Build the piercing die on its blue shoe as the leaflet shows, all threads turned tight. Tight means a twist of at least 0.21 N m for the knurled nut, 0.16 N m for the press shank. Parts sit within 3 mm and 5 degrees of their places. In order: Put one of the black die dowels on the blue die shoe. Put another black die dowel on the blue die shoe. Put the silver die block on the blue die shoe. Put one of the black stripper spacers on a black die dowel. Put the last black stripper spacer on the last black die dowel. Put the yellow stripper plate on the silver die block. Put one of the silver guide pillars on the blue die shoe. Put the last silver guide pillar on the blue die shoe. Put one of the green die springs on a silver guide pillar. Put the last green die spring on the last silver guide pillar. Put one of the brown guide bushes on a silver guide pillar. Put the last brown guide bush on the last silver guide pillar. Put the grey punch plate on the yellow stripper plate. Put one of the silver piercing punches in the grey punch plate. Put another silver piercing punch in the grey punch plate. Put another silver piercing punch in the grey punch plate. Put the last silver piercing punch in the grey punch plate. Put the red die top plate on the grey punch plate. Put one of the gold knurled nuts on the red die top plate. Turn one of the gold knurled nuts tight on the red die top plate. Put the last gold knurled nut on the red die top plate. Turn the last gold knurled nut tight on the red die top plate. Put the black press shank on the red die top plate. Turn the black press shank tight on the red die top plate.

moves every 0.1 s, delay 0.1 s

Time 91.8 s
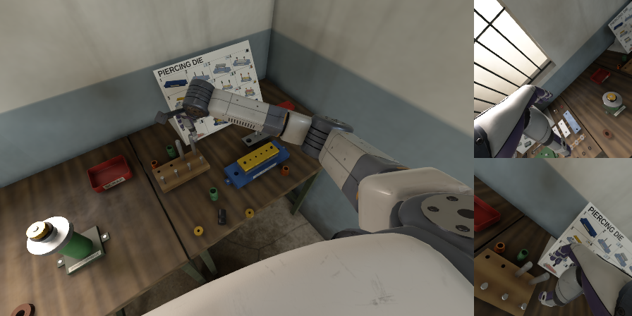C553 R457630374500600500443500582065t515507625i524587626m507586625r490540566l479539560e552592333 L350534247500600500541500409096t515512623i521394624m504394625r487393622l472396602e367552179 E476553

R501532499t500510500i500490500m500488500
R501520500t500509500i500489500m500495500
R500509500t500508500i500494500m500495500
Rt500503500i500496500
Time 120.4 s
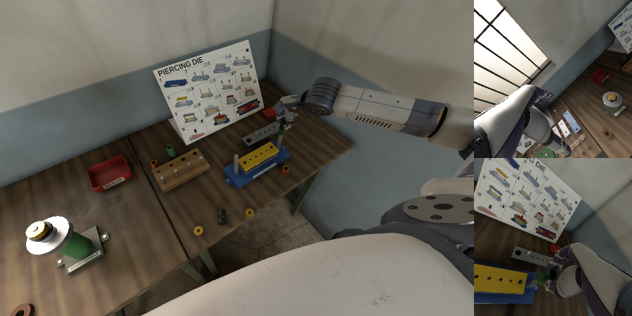C553 R538625379498600505473494596018t515529624i524562625m506563625r490542556l478542551e616567308 L350533247500600500541500409096t515512623i521394624m504394625r487393622l472396602e367551179 E476553

R500536500
R500537500
R500534500
R500530499
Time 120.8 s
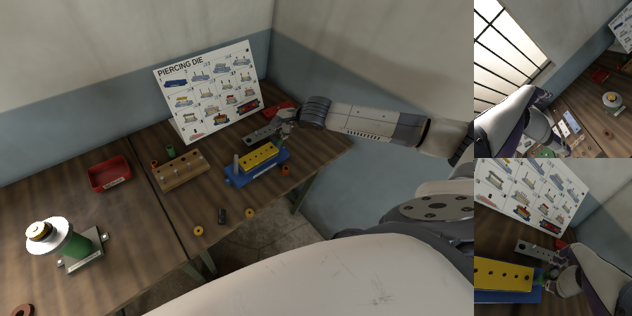C553 R539638379498600505474494596018t515529624i524562625m506563625r490542556l478542551e614573308 L350533247500600500541500409096t515512623i521394624m504394625r487393622l472396602e367551179 E476553

R500519499
hold
hold
hold
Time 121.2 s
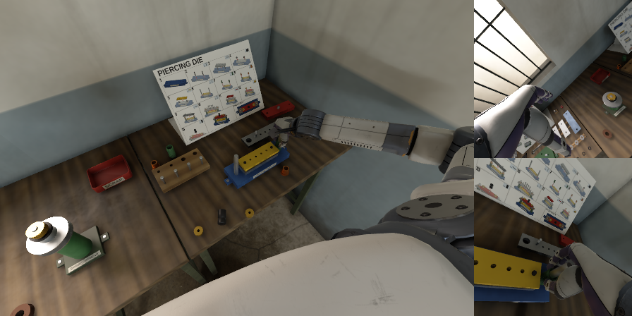C553 R538647379498600506474494596018t515529624i524562625m506563625r490542556l478542551e613576308 L350533247500600500541500409096t515512623i521394624m504394625r487393622l472396602e367551179 E476553

Rt499506499i500499500m500495498
Rt500499500i500499500m500499500
Rt500498500i500502500m500502500
Rt500496500i500505500m500504500
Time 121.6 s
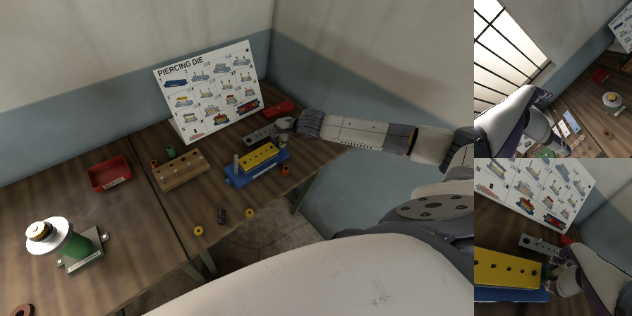C553 R538647379498600506474494596020t515528625i524562625m506564626r490542556l478542551e613576308 L350533247500600500541500409096t515512623i521394624m504394625r487393622l472396602e367551179 E476553

Rt500491499i500512500m500511499r500499502l500499501
Rt500491500i500511501m500511500r500497503l501498505
Rm500507500r500499506l500499503
Ri500503500r500499504l501498503
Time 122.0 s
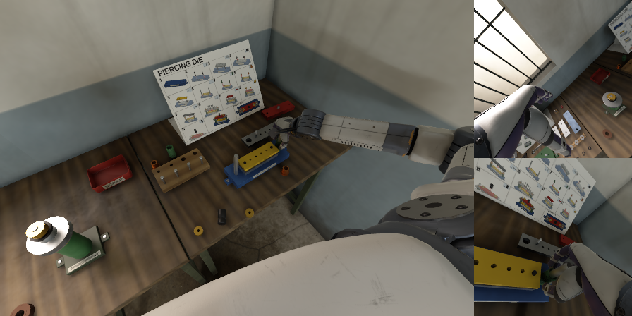C553 R538646379498600506474494596038t515520624i524572625m506574625r490541558l478541553e613576308 L350533247500600500541500409096t515512623i521394624m504394625r487393622l472396602e367551179 E476553

Rl501498503
Rr500500502
Rr500500502l500500502
Rr500500502
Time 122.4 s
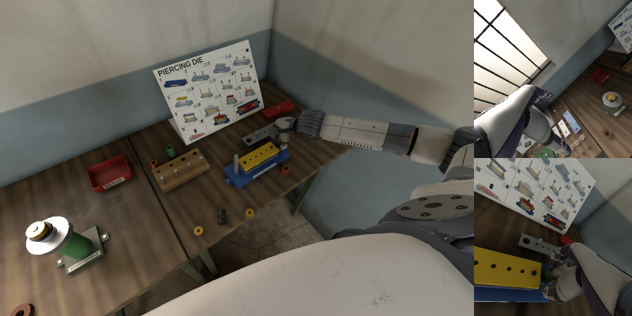C553 R539646379498600506474494596043t515517625i524575625m506576625r490540563l479538558e613576308 L350533247500600500541500409096t515512623i521394624m504394625r487393622l472396602e367551179 E476553

R500499500r500500502l500500501
Rr500500502l500500501
R500491500l500500501
R500478500
R500461501
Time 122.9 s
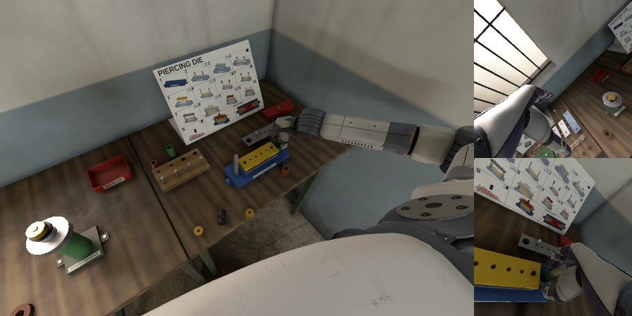C553 R538644379498600506474494596043t515517625i524575625m506576625r490540566l478539559e613576308 L350533247500600500541500409096t515512623i521394624m504394625r487393622l472396602e367551179 E476553

R500448500
R489450500500498500500
R471466499499494500500
R453485498499491499500e476518522
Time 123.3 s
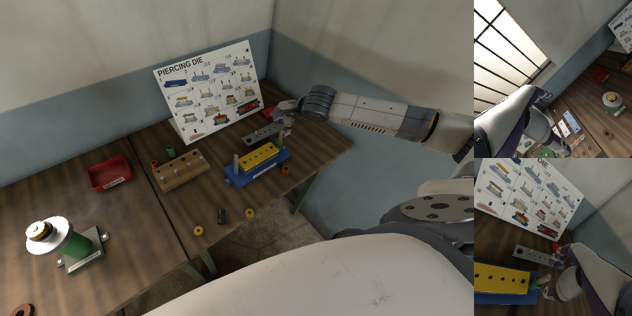C553 R536627379498600506473494596043t515517625i524575625m506576625r490540566l478539559e615570308 L350533248500600500541500409096t515512623i521394624m504394625r487393622l472396602e367551179 E476553

R444500499499489499500e468525526
R440509499499488499500
R439512498499488500500
R440511497499489500500
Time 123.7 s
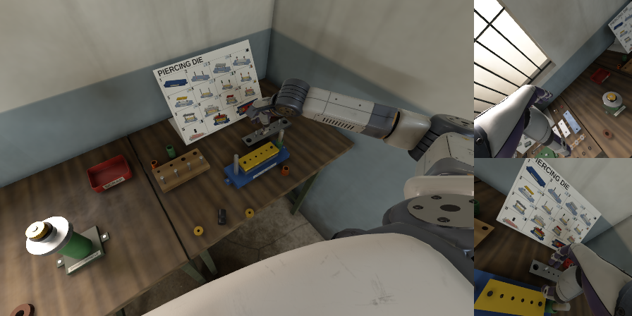C553 R515627378498600504459496591043t515517625i524575625m506576625r490540566l478539559e604578317 L350533247500600500541500409096t515512623i521394624m504394625r487393622l472396602e367551179 E476553

R440511497500489499500
R439512498500488499500
R439512498500488500500
R439511498499488500500e452511516
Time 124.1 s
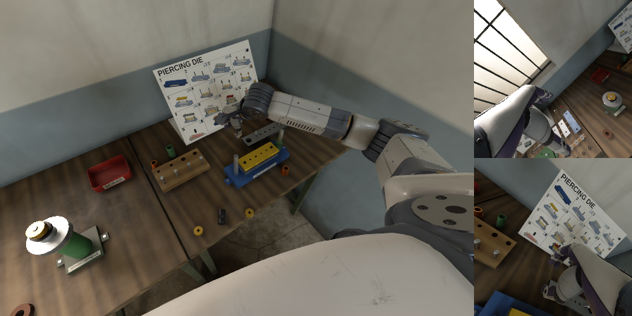C553 R492631377499600503445497584043t515517625i524575625m506576625r490540566l478539559e586588325 L350533247500600500541500409096t515512623i521394624m504394625r487393622l472396602e367551179 E476553

R440511498499489500500e451508515
R440510498500489499500
R440512497500489499500
R440511497500488500500
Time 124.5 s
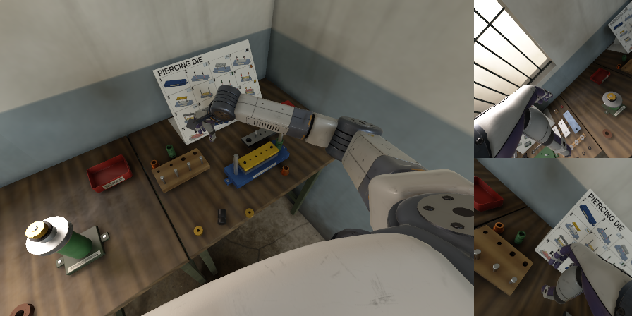C553 R469635376500600501433499575043t515517625i524575625m506576625r490540566l478539559e567592331 L350533247500600500541500409096t515512623i521394624m504394625r487393622l472396602e367551179 E476553

R440511498499488500500
R441511498499489500500
R442511498500489500500
R451514498500491500500
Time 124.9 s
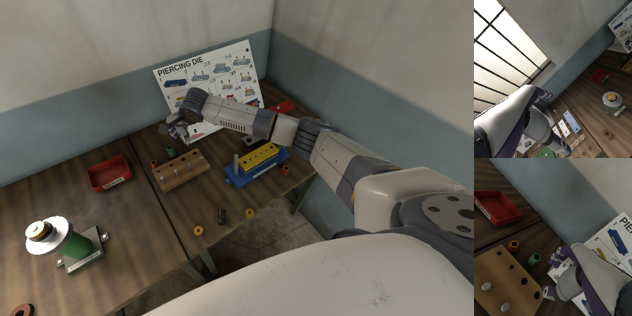C553 R446640375500600500423500563043t515517625i524575625m506576625r490540566l478539559e545593332 L350533247500600500541500409096t515512623i521394624m504394625r487393622l472396602e367551179 E476553

R467519498500494500500
R484518500500497500500
R496511500
R500503500
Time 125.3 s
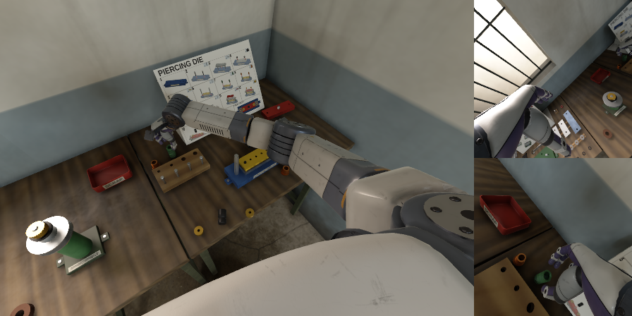C553 R434646374501600500418501557043t515517625i524575625m506576625r490540566l478539559e531593330 L350533247500600500541500409096t515512623i521394624m504394625r487393622l472396602e368551179 E476553

hold
hold
R500507502
R500514503500501501500e498501499
